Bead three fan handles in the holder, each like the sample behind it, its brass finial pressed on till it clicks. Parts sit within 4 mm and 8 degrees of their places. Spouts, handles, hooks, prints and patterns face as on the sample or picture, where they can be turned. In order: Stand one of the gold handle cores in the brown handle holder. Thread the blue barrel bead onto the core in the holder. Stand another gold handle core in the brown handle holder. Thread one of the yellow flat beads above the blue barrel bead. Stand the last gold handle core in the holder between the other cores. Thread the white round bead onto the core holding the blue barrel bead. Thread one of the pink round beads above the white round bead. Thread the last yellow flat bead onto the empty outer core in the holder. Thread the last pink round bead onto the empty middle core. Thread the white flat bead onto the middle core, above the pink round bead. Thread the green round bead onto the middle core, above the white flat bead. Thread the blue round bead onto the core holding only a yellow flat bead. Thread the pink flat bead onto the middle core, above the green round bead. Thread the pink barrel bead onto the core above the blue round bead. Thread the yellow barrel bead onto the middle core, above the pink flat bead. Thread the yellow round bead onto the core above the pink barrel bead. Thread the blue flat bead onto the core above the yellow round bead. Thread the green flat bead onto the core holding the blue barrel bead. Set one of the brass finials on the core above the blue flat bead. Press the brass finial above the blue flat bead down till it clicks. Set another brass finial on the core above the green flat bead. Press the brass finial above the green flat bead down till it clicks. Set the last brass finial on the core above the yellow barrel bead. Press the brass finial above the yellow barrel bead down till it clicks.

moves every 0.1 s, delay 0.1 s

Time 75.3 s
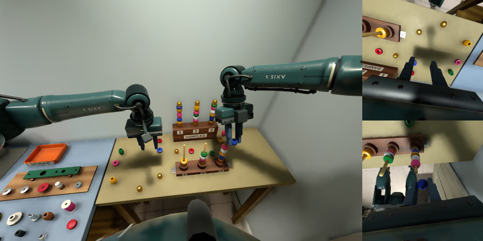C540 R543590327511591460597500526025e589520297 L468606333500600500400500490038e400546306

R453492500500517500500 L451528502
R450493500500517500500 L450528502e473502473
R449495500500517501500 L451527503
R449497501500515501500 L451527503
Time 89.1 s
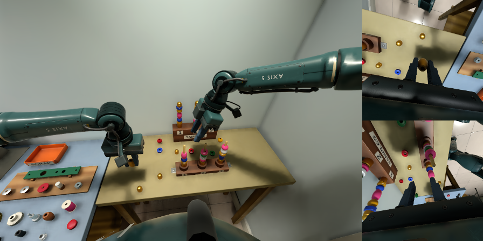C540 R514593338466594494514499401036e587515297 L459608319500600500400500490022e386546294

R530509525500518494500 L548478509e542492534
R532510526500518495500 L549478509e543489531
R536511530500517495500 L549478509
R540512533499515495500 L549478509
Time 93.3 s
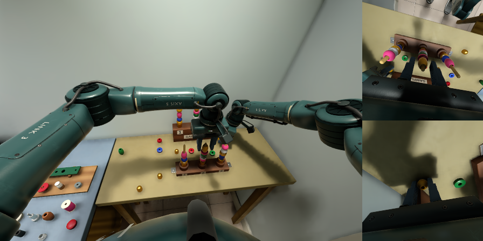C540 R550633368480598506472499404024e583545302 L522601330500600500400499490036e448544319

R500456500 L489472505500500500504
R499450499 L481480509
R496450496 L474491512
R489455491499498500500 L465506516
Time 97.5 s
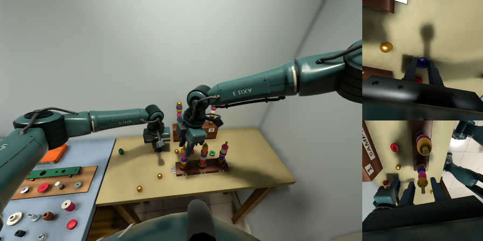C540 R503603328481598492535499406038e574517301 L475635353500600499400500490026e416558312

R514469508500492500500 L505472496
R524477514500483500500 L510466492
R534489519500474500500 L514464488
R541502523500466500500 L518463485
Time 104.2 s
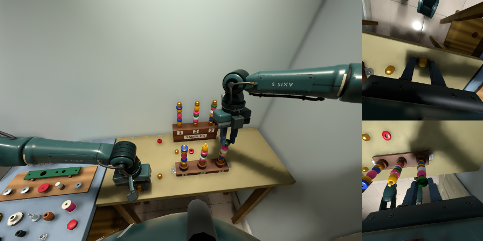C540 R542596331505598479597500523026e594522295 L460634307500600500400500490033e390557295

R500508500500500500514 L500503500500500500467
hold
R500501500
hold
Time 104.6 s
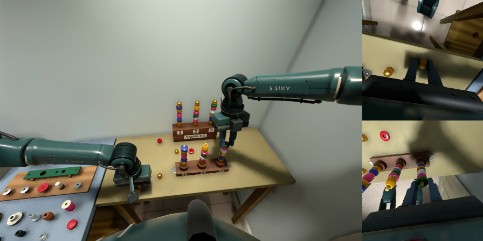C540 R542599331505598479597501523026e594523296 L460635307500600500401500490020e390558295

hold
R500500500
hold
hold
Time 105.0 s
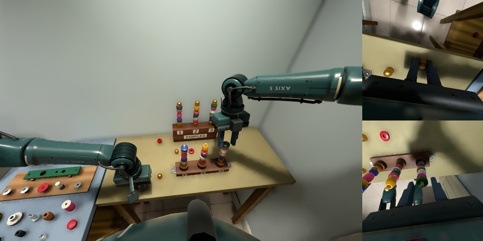C540 R542599331504598479597501523040e594523296 L461635307500600500400500490019e390558295

R500499500 L500499500
R499494501500501500500 L501492500
R498489504500503500500 L504483502
R496490513501511500500 L512473506e507487511
R493496523502520500500 L520467510
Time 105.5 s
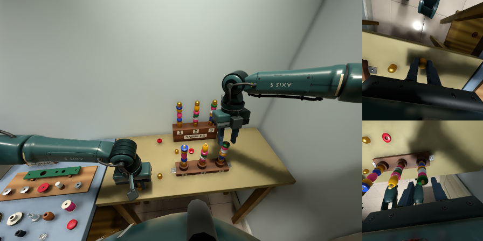C540 R541596333504598479598501520040e593522296 L462630308500600500401500490019e390556295

R491502530504530500500 L526463513
R489507533505537500500 L530462515
R489509534505538499500 L532463516
R490510533504536498500 L533464516
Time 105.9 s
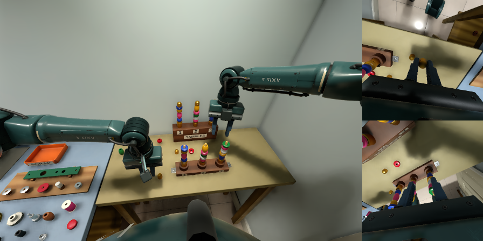C540 R537597345496599485597500475040e588524298 L473615314500600500400500490019e397551303

R492510527503527499500 L532465516
R494508521503518499500 L533466516
R497504511 L533466516
R499501504501503500500 L534467517
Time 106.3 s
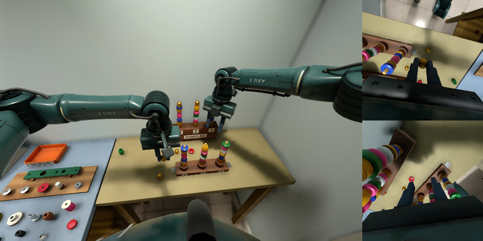C540 R534601356494599491582499443040e581527302 L487600320500600500400499490019e410545312

L533469516
L530473515
R500500500500499500500 L523483512
L516492508
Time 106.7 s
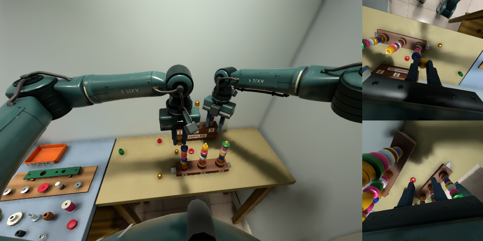C540 R534601356494599491581500442040e580527302 L500588327499600500400499490019e424539317

L508497504
L503499502
hold
hold
L500509500
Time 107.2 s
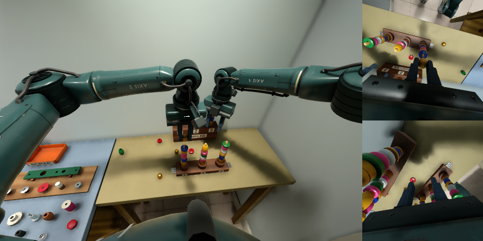C540 R534601356494599491582500442040e580527302 L503586328500600500400500490019e429537318

L500516500
L499517500
L499514500
L500512499
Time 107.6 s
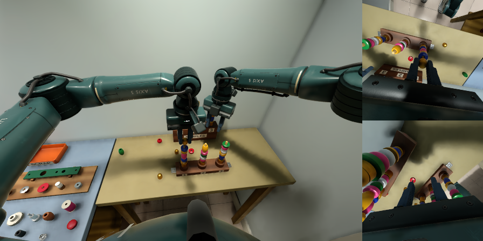C540 R534601356494599491582500442040e580527302 L503591328500600500400500490019e429540318

L500510499
L500507500
L500505501500500500510
L500503501500500500509
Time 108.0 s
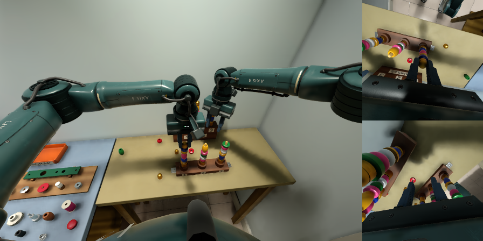C540 R534601356494599491582500442040e580527302 L503595328500600500400500490019e429542318

hold
hold
L500499499
L500494499
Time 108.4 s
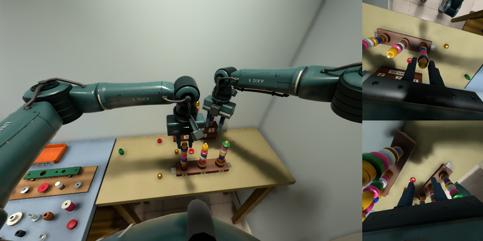C540 R534601356494599491582500442040e580527302 L503596328500600500400500490028e429543318

L500488500
L500486501
L500487500
L500492500
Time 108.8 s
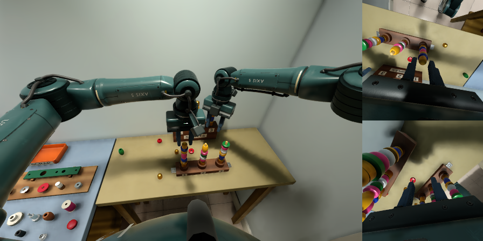C540 R534601356494599491582500442040e580527302 L503592328500600500400500490028e429541318

L500497500
hold
L500500500500500500471
hold
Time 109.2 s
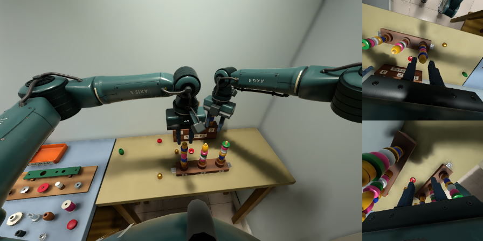C540 R534601356494599491582500442040e580527302 L503591328500600500400500490027e429540318

hold
hold
hold
hold
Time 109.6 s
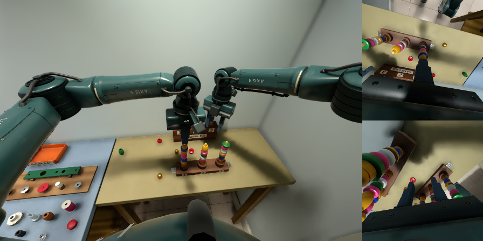C540 R534601356494599491582500442040e580527302 L503591328500600500400500490000e429540318

L500501500
L500507500
L500514500
L500517500
R500500500 L499523499
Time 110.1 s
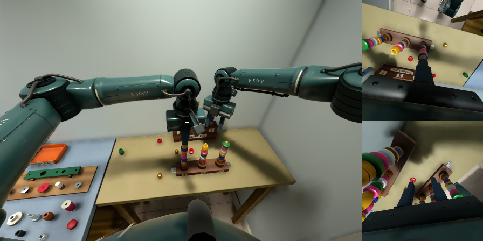C540 R534601356494599491582500442040e580527302 L503592329500600500400500490000e429540318

L499525499
L498526499
L498527500
L498525500
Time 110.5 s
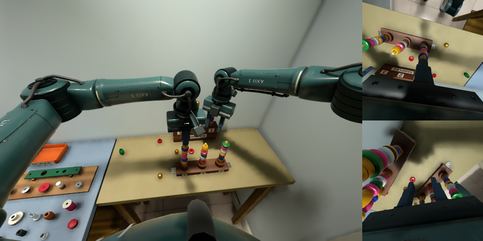C540 R534601356494599491582500442040e580528303 L504593329501600502400501490000e429541319

R500502502 L500502502500500500510
L500502502500500500505
hold
R500498500
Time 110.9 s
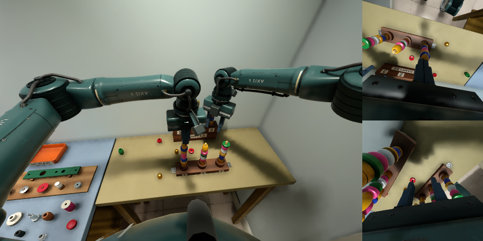C540 R534601356494599491582500442040e580527302 L504592329501600502400501490000e429540318

hold
hold
L499500498498500501500
L498499497497500501528
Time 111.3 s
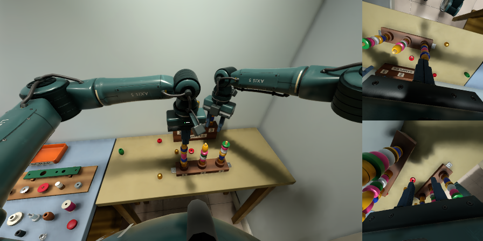C540 R534601356494599491582500442040e580527302 L504592329501600502400501490000e429540318

L498499498
L499499499
hold
hold
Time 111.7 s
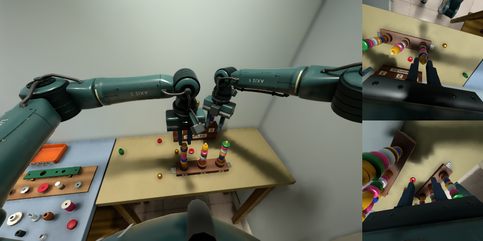C540 R534601356494599491582500442040e580527302 L503592328500600499400500490023e429540318

hold
hold
hold
hold
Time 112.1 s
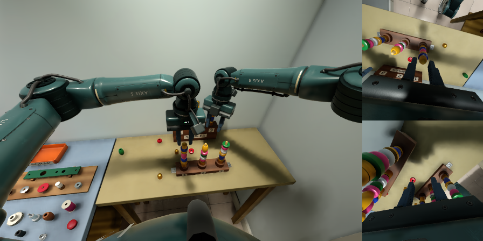C540 R534601356494599491582500442040e580527302 L503592328500600499400500490028e429540318

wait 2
L500505500
L500511500
L500513500
L500510500
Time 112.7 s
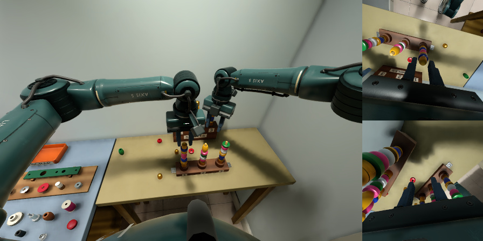C540 R534601356494599491582500442040e580527302 L503594328500600499400500490028e429541318

L500506500
hold
hold
L500500500500500500472
